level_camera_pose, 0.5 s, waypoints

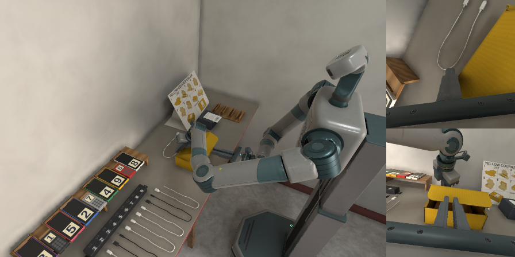R 145 951 935, -88 14 46, 46 0 89, 12. L -73 1025 1013, -46 86 24, 88 39 27, 0. Base. Camera 1096, 1 64 77, 100 -2 0
R536738484412514546546500589012 L482756503454586524588539527000 B500500500

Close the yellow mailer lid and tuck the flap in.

R534738483412514545546501589012 L482756503454585524588540527000
